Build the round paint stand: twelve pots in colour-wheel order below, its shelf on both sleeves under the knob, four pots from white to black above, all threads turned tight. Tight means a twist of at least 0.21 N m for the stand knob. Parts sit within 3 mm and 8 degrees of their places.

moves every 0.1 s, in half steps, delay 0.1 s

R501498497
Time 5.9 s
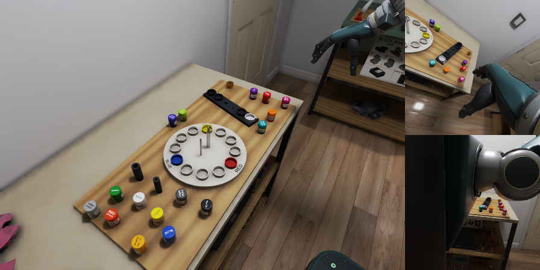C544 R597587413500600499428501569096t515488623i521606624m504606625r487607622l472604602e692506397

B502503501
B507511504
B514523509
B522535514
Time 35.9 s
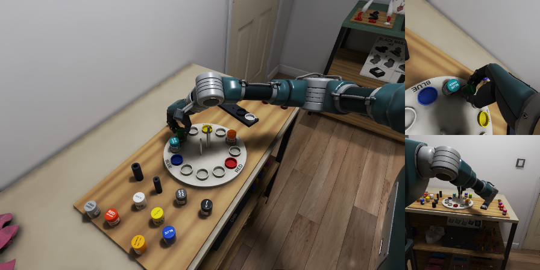C544 R479631390499600500421499561024t515526624i524564626m506565625r490543556l478542551e581596388

Rt500499500i500501500m500501500
R501498498t500498500i500502500m500502500
R501488498t500498500i500502500m500502500
R501474498t500493500i500510500m500508500r500499502l500499501
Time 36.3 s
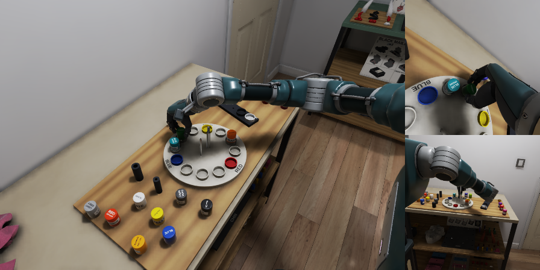C544 R479631390499600500421500561029t515524625i525566626m506567626r490543556l478542551e581595388

R500464500t500490500i499512500m500511500r500498506l501498505
R499466522t500493500r500499505l500499504
R500474547501502498500r500499503l500499503
R500484574501506498500r500500502l500500502
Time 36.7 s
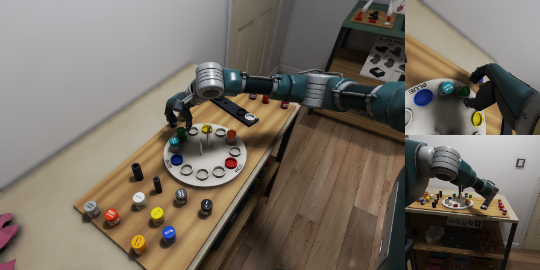C544 R479625395500600500421500562048t515516625i524578626m506578626r490541561l478540555e580592390

R499490586500508500500r500500502
R500496589499508502500r500500502l501500502
R501502583500506500500r500500502
R502508566502506501500r500500502l500500502
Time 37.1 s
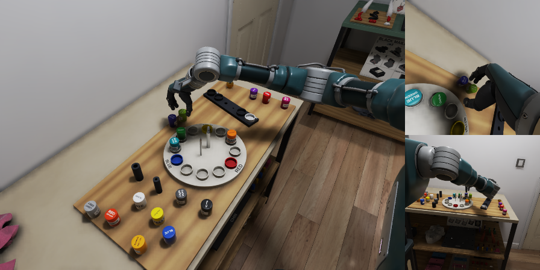C544 R479625413500600499425501566049t515515624i524578626m506578626r490541564l479540557e580590391

R500516544r500500502l500500502
R500524520
R501524506r500499501
R500518497
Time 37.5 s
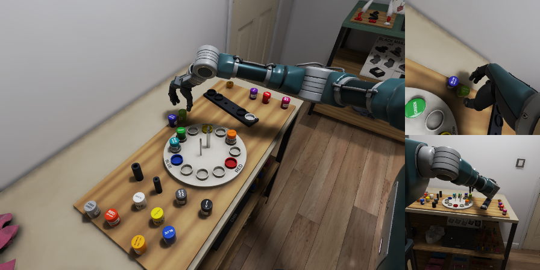C544 R479629420500600500426500567049t515515624i524578626m506578626r490541566l478540559e579590390

R501510496
R501504496
hold
hold
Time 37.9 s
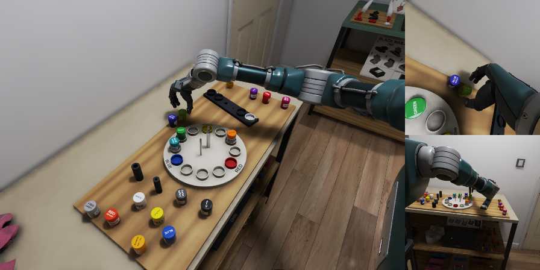C544 R479630419500600500426500567049t515515624i524578626m506578626r490540566l478540559e579591390

R500512497t500503500i500496500m500497500
R500526497t500509500i500490500m500491500e498502499
R501532496t500512500i500486500m500488500e500506497
R501526498501500498500t500512500i500487500m501487500
R501516496t500510500m501494500
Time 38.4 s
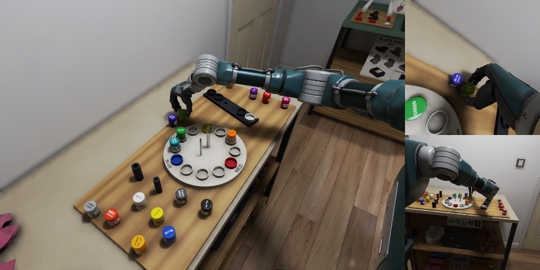C544 R479635419500600500426500567029t515525625i524567626m506568626r490540566l478540559e580592390

Rt500500499i500496499m500499500
Rt502511496i499492497m499495497r500500499l501500499
Rt503521493i498487495m499490495r500500497l500500497
Rt504528490i497485494m500488494l501500497
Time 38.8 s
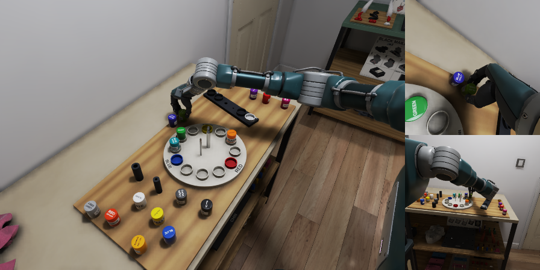C544 R479637419500600500426500567024t514526624i525564626m506565625r490540565l479540559e579592389

R502488497500498500500t504528490i497485495r500500497
R502476497i497485495m500489496r500500497l501501498
R505462489l500500498
R512458474i497484495r500500497l500500498
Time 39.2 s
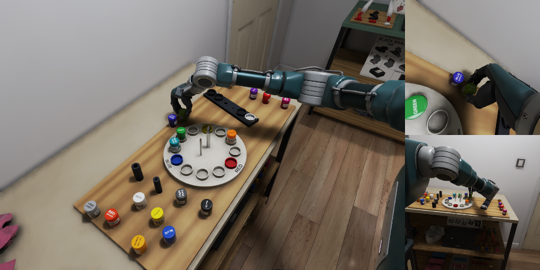C544 R479634419500600500425500566023t514527624i524564626m506565625r490540561l479540555e580591390

R521458451m499488495r500500497l500500498
R530462432500502500500
R534470423r500501498l500501498
R533478428500504500500
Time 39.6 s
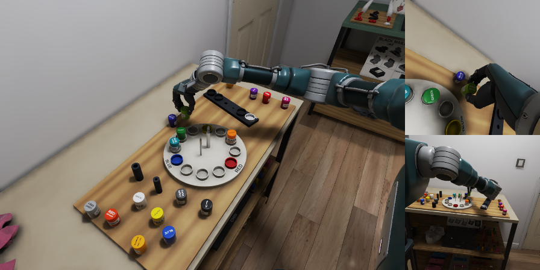C544 R484626409500600501426500567023t514528624i524565626m506565625r490540559l479540553e585591391

R526490440
R519502457r500501499l500501499
R510514475
R505522489e507502500
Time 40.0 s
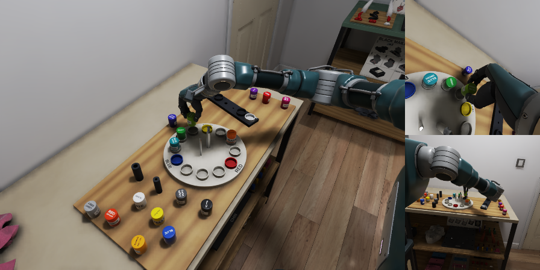C544 R489625398500600501427499568023t514528624i524565626m506565625r490541557l478541552e589593391

R501518496i497483494r499501499
R500510497
R500504497
hold
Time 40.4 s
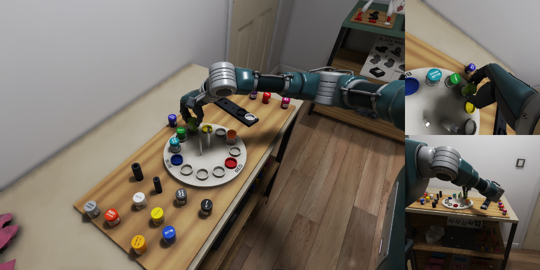C544 R489628398500600500427500568023t514528624i524565626m506565625r490542556l478542551e589593391

hold
hold
R500500497
R500502497499500502500
R500506497
